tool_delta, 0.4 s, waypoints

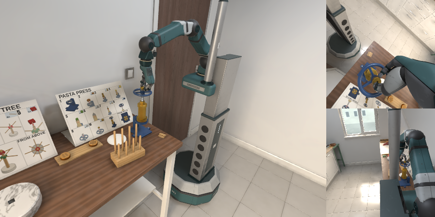R -85 349 942, -41 80 44, 53 60 -59, 7, tips 15 33 123, 16 66 124, 6 43 68. Base. Camera 1528, 4 45 89, 100 -8 0

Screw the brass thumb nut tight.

R505497502500439418499t499500501i500498499m500500501 B500500500
